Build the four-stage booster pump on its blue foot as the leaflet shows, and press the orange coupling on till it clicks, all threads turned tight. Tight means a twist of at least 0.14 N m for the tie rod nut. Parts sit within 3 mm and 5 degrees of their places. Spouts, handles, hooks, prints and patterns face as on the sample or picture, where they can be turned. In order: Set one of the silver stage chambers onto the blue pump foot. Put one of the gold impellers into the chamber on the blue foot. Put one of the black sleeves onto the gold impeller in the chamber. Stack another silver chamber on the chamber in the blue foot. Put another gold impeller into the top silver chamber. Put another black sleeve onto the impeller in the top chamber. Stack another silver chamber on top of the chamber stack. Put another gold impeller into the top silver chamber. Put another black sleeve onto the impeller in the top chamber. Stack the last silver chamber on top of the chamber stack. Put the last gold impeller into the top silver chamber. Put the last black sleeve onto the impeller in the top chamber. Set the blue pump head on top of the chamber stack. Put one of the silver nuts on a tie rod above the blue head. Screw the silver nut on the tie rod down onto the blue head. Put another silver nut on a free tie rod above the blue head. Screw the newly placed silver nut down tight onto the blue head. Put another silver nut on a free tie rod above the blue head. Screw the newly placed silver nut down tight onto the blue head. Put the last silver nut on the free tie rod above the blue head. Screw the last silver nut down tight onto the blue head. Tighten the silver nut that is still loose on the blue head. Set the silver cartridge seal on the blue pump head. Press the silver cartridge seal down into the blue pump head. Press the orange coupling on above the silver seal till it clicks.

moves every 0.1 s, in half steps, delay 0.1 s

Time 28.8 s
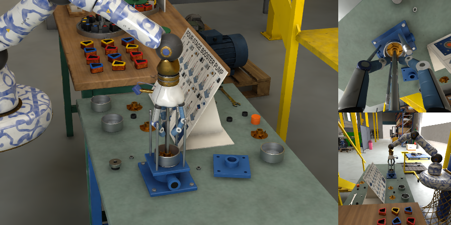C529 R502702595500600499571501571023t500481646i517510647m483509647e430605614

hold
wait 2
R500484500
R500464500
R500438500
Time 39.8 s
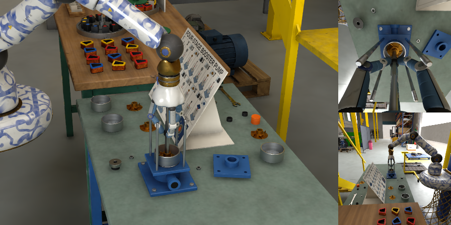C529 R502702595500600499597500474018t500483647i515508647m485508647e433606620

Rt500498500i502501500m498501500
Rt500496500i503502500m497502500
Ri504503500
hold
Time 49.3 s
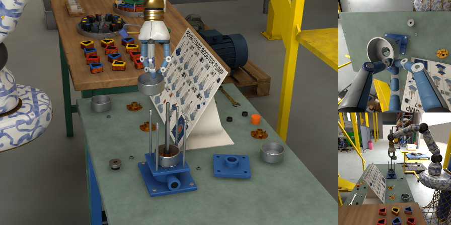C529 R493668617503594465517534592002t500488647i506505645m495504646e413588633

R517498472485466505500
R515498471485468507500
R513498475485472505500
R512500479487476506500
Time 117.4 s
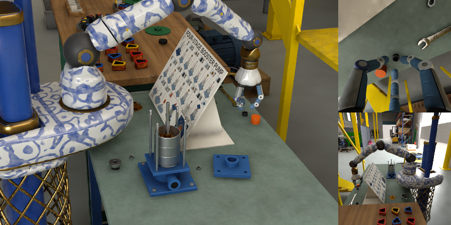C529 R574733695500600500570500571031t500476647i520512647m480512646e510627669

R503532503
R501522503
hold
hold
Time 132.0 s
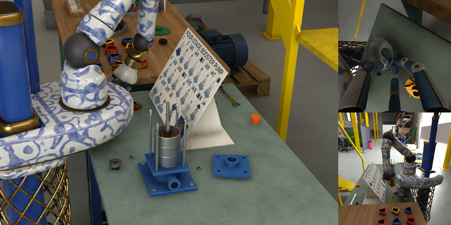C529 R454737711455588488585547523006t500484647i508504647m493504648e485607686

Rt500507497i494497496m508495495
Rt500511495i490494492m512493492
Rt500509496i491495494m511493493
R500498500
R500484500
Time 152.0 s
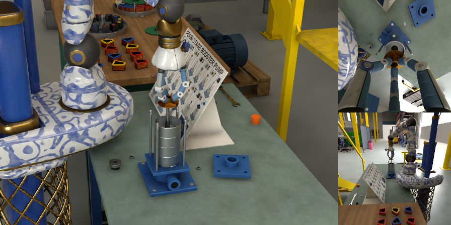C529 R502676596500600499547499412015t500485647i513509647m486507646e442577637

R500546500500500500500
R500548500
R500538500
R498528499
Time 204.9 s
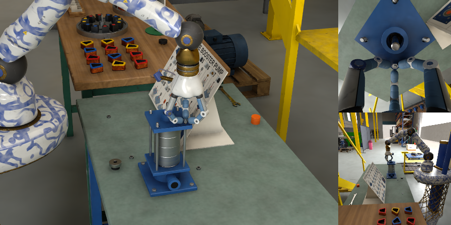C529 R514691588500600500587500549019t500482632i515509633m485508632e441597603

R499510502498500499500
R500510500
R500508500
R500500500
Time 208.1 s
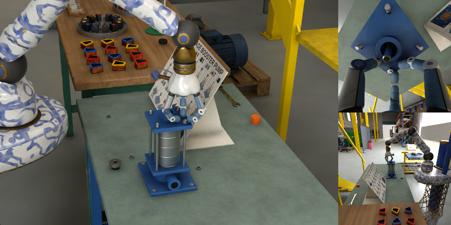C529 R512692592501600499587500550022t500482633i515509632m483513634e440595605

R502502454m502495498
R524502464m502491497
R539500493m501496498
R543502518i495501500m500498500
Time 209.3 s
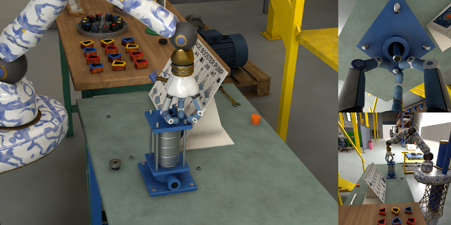C529 R512692588501600499587500550022t500483632i515509633m487519633e439594604

R538500490m499493499
R543502518i495501498m500498500
R526502533i489507498m500501500
R495502538m500501500
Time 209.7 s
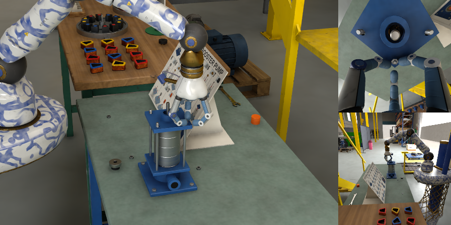C529 R518692587500600499587501550021t500482633i518507633m485508632e444599603

R469498533i498501500
R456500520
R467500486
R481500459
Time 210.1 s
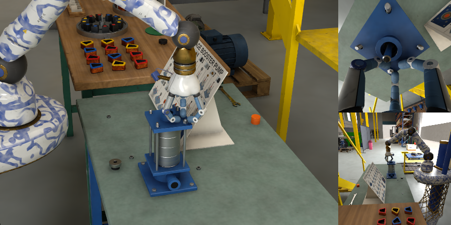C529 R512692591501600499587500550021t500483633i515509632m483514634e440595605

R501500456m501492499
R525500466m502490498
R541500493m501497499
R543502518i496501499
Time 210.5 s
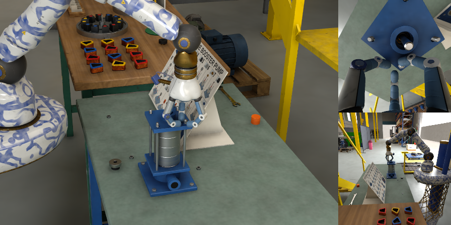C529 R514692584500600500587500550022t500483633i522503633m485508633e441597602

R526502533i492507499m500501500
R498502540i492505498
R471500534t500501500i497503500
R454502526
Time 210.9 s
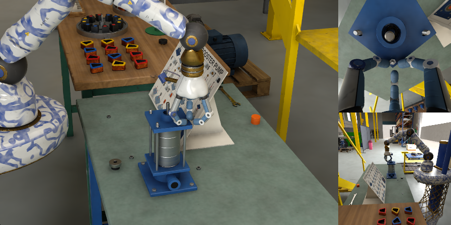C529 R516692589500600499587500549021t500479634i515508632m485509632e443598604

R467500490t500503498
R484500462t500501499
R503502469m501495499
R516502491m501491498
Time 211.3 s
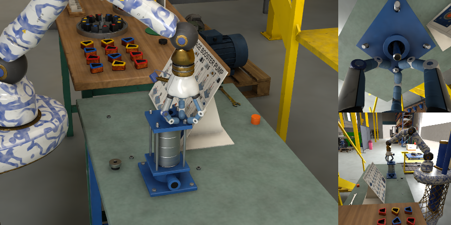C529 R512692588500600499587500550021t500483632i515509633m485515634e439595605

R519500507m501495499
R509500505m499498500
hold
hold
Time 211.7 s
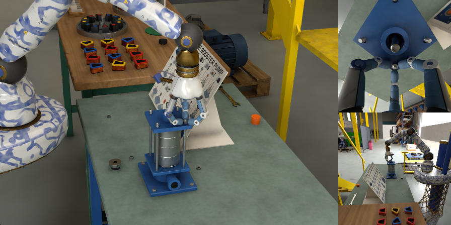C529 R514692588500600499587500550018t500483632i515509633m485508632e441597604

R500486500
R500466500
R501442503501502498500
R503426503500506500500t500498501i502500500m498501500
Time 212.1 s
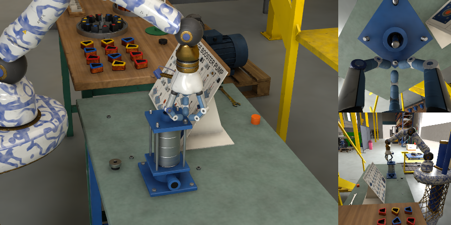C529 R514687588500600499587500549019t500483632i515509633m485508633e440596604

R505430508499516502500
R510448514499528502500t500498500
R512476519499534502500t500499500
R512502519500536500500
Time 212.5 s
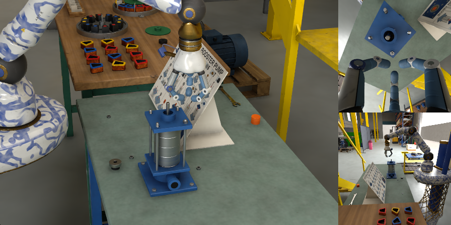C529 R516674590500600499594500535022t500481633i516509633m483509633e438594606

R512512519500536500500
R513514517499536502500
R512516519499536502500
R513516517500536500500
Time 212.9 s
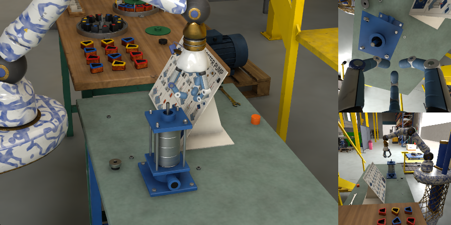C529 R519676594499600499600501508023t500481633i517509633m483509633e441595609

R513514517500536500500
R512514519500536500500
R512514519500536500500
R510514519497536501500
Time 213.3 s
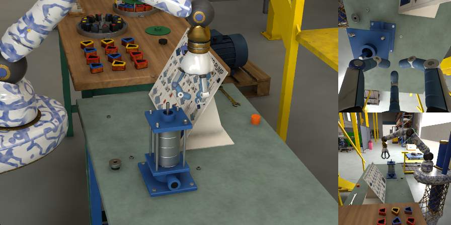C529 R521680599498600499598501480023t500481633i517509633m483509633e444598612

R512514519497536501500
R512516519500536500500
R513522517500536500500
R511532517498536499500
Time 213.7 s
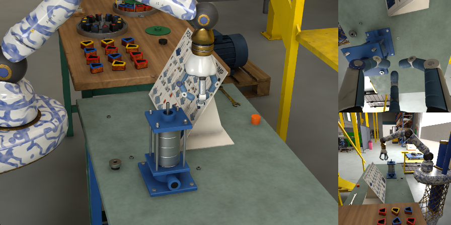C529 R524683603498600499589502454023t500481633i517509633m483509633e447601615

R510554519498532499500
R509572516499530502500
R509584512500522500500
R506588506498514499500
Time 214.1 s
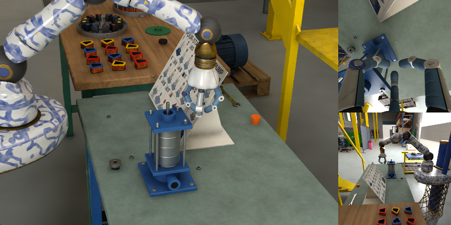C529 R526696606496600499575502434023t500481633i517509633m483509633e452606618

R501588503498508499500
R499588502
R499586502
R500584500501500498500
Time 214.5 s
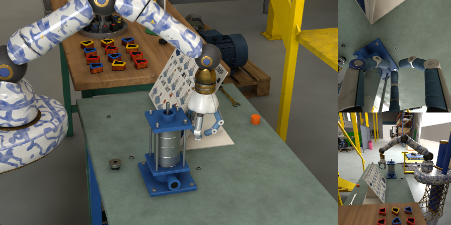C529 R527716607496600498571501430023t500481633i517509633m483509633e458614620

R500576500
R498564499
R498546499
R500530500
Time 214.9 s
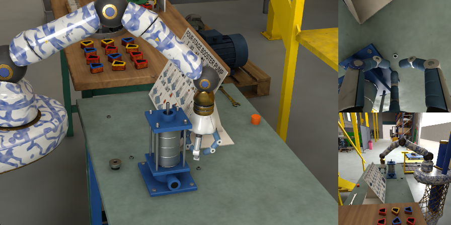C529 R527732607497600498572501430023t500481633i517509633m483509633e463622619

R500514500
hold
hold
hold
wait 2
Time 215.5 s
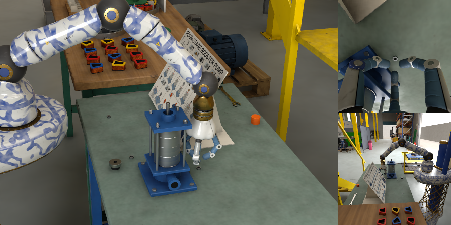C529 R527735607497600498572501430023t500481633i517509633m483509633e464624619

hold
R500506500500496500500
R500514500500490500500
R502524501502486501500
R500530500502484501500
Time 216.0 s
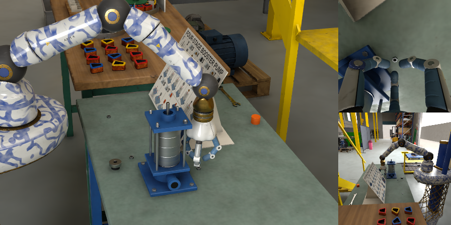C529 R527737607497600498575501434023t500481633i517509633m483509633e464625619

R501528498500490500500
R500522500500496500500
R500514500
hold
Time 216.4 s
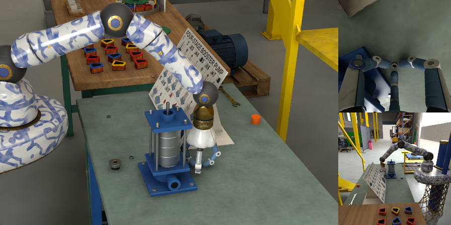C529 R527743607497600499579502439023t500481633i517509633m483509633e466629618

hold
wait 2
R500502500
R500506500
R500506500
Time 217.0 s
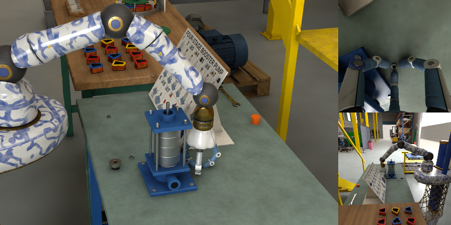C529 R527743607497600499579502439023t500481633i517509633m483509633e466630618

R498506499
R498498499i501501500
hold
hold
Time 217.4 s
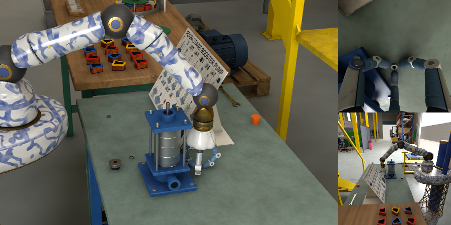C529 R527744607497600499579502439023t500481633i517509632m483509632e466630618

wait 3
R500500500t500505500i496498500m504498500
hold
Rt500505500i496498500m504498500
Rt500504500i496497500m504498500
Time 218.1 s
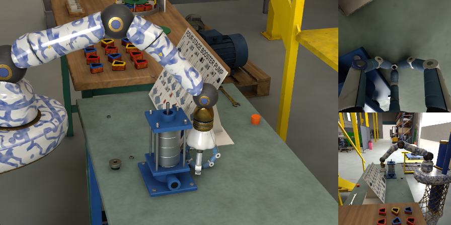C529 R527744607497600499579502439016t500485633i514508633m486508633e466630618

Rt500504500i496497500m504498500
Rt500504500i496497500m504498500
Rt500500499i499499499m501499499
Rt500502497i496498496m504498496
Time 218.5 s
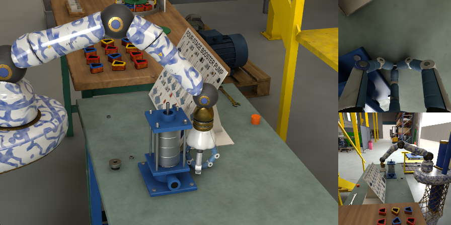C529 R527743607497600499579502439009t500488633i512506633m489506633e466630618

Rt500503496i495497495m505497495
Rt500503498
Ri496498498m504498498
hold
Rt500503499
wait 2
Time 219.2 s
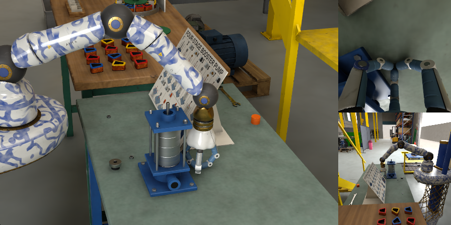C529 R527743607497600499579502439008t500489632i511506632m489506632e466630618

R500488500
R500470500
R500444500
R500424500
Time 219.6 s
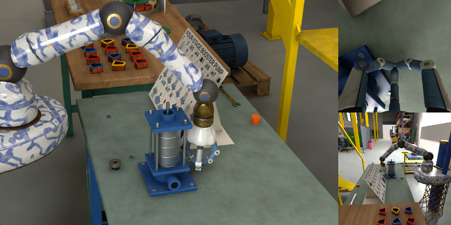C529 R527739607497600499579502439008t500489632i511506632m489506632e466628618

R498408499i496497497m505498497
R496400499500498500500
R492398497
R491398497500498500500
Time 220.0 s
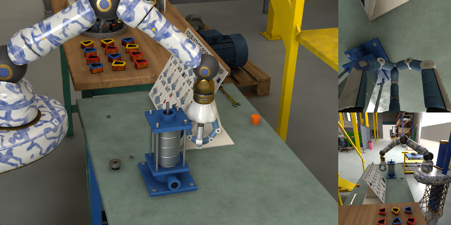C529 R526718607498600499579501439008t500489632i511506632m490506632e459616618

R491400497
R489400496500496500500
R488400493
R484400492500496500500
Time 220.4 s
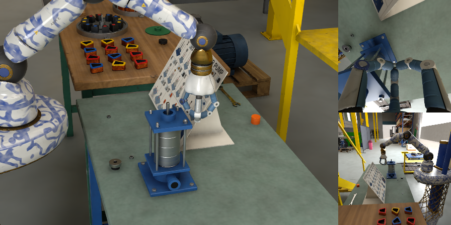C529 R524696606499600499581500441008t500489632i511506632m490506632e451605618

R475404493502494501500
R460412494502494501500
R437432492500494500500
R417452494500494500500
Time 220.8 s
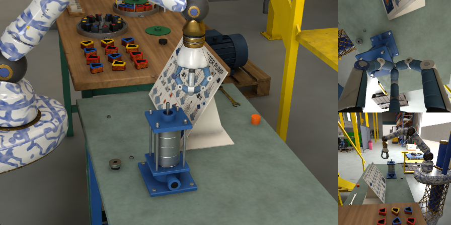C529 R517676604500600499583500444008t500489632i511506632m490506632e441595617

R404474495500494500500
R402494494500492500500
R417514495500494500500
R436528496500496500500
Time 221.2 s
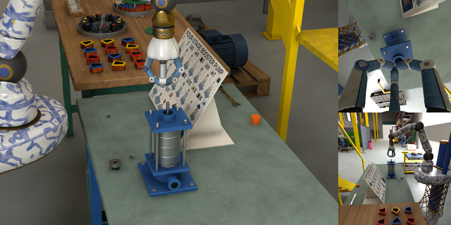C529 R496672603501600499586499449008t500489632i511506632m490506632e422584616

R465542498
R487548500
R499546502
R500542500
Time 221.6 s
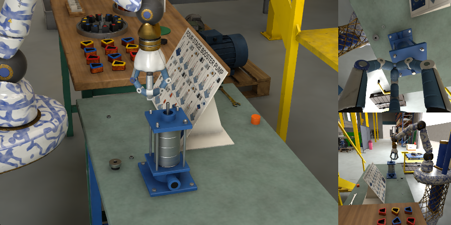C529 R490681602501600500586499450008t500489632i511506632m490506632e417582615

R500534500
R500526500
R500514500
hold
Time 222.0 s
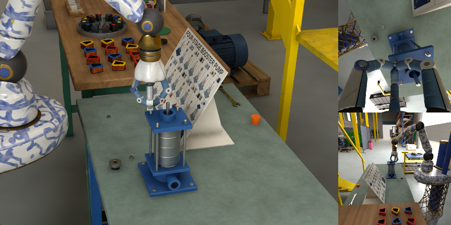C529 R490688602501600499586499450008t500489632i511506632m490506632e420583615

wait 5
R500500500
R502504501
R502506501
R500508500
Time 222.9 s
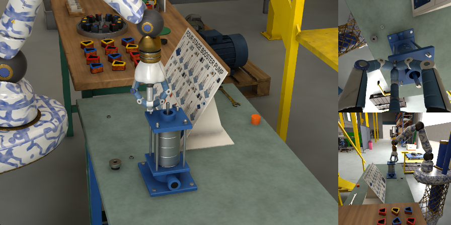C529 R490689603501600500586499450008t500489632i511506632m490506632e421584615

R499508502
R500508500
R500506500
R500506500
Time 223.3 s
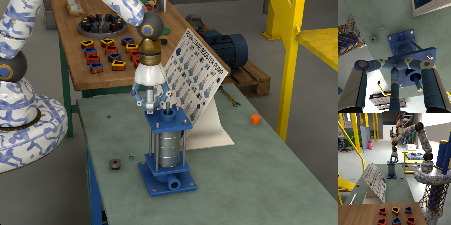C529 R490690603501600500586499450008t500489632i511506632m490506632e422584616

R500506500
R500506500
R502506501
R500500500
hold
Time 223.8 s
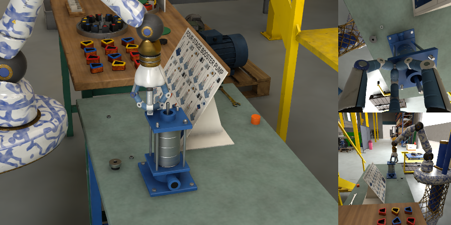C529 R490691603501600500586499450008t500488632i511506631m490506632e422584616

Ri497496498m504497498
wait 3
Ri497498498m503498498
Rt500501499i499499499m501499499
Rt500499500i501500500m499500500
Rt500498500i501501500m499501500
Rt500497500i502501500m498501500
R502500501t500497500i503502500m497502500
Rt500497500i503502500m497502500
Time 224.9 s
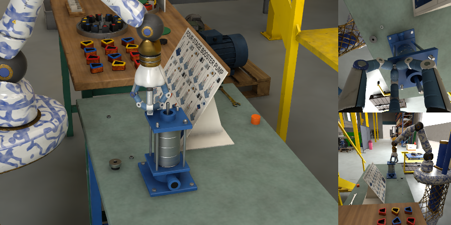C529 R490691603501600500586499450010t500487632i512506632m489506632e422584616

Rt500497500m497502500
hold
Ri501501501
hold
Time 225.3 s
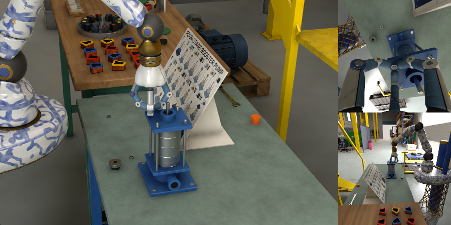C529 R490691603501600500586499450018t500483632i515508632m485508632e422584616

hold
R500502500
R500504500
R500506500
R501508498
R501508498
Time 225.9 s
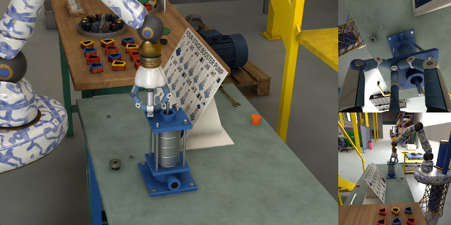C529 R490692603501600500586499450019t500483632i515508633m485509632e423584616

R500508500
R500500500
R500498500t500500501m500500501
hold
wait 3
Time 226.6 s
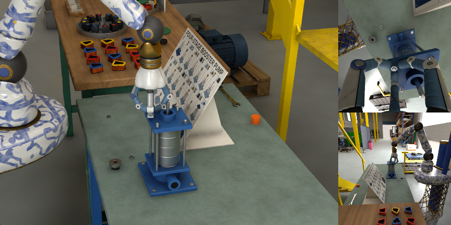C529 R490693603501600500586499450018t500483633i515509633m485509633e423585616

R487494508
R475490510
R480494491
R494500468
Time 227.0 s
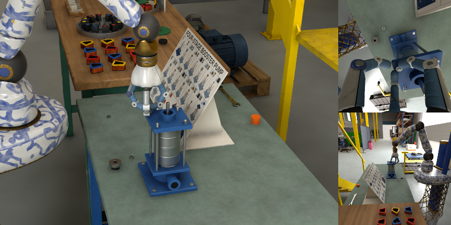C529 R487692604501600499586499450019t500483633i515508633m485509633e420583616

R518502468501500503500
R538504478i494502499
R542504500i491505498
R528502529i495503499
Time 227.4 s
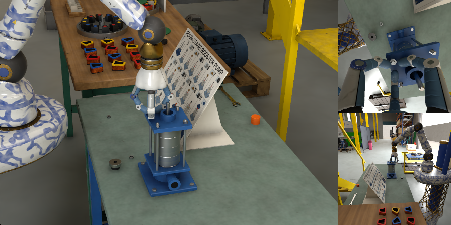C529 R491692599500600500587500450021t500481633i517507633m485509633e424585615

R508500548i498502500
R491502543t500507496i500501500
R465500515t500503498
R454498492
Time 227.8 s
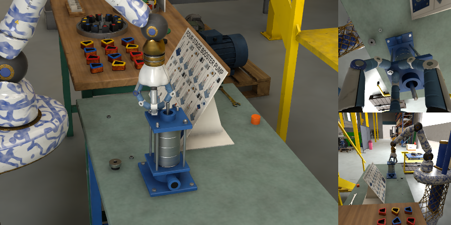C529 R492692606501600500587499450021t500483632i514509632m485514634e424585617

R468500476t500499500m501492498
R493500461m503493497
R520502463m501498499
R539502476i496501500
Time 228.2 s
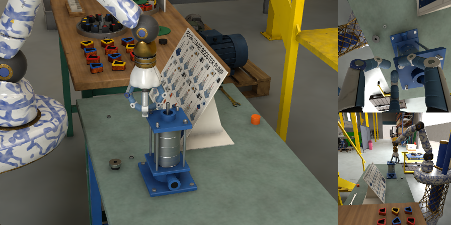C529 R487692601500600500587500450022t500482632i522503633m485508632e420583615

R543502499i492505499m500501500
R528502527i494503499
R513500547t500504499i498502499
R494502547t500507498i500501500
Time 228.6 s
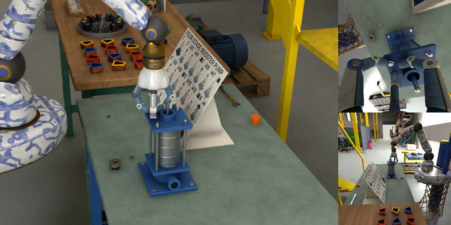C529 R493692602500600500587500450022t500478634i515508633m485509632e426586615

R466500518
R453498494t500501500
R465502474t500499500m498492500
R482504462m495486500
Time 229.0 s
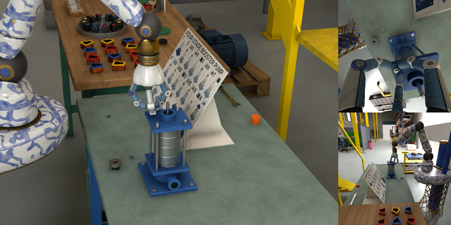C529 R488692605500600500587499450022t500483632i515509632m487519633e421584616

R515500465
R537502475i495501499m500499500
R542502496i492503498
R531500526i494502499
